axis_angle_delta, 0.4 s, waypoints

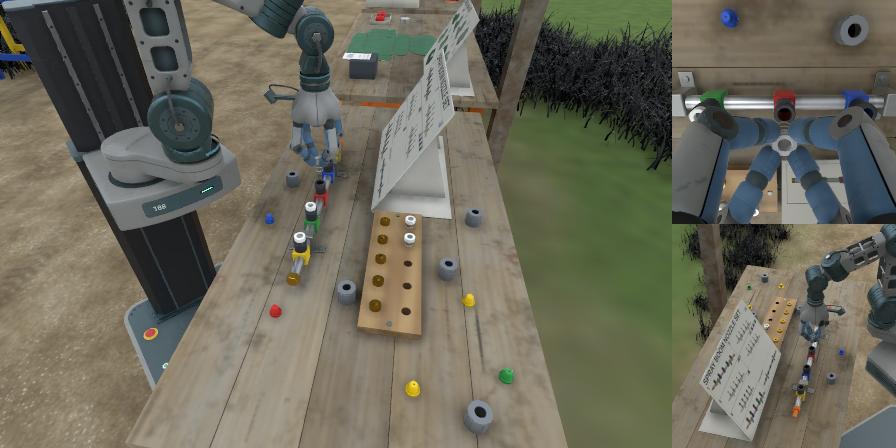R 318 317 144, 0 0 -100, 5 100 0, 17, tips 0 -18 156, 19 0 157, 0 18 157, -18 0 156. Base. Camera 943 -108 588, -61 46 -65, 61 79 -2

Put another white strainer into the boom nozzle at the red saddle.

position: 0.0 0.0 -3.1; gripper: 0.2; thumb: 0.0 0.8 -0.4; index: -1.3 0.0 -0.6; middle: 0.0 -1.4 -0.7; ring: 1.2 -0.1 -0.6
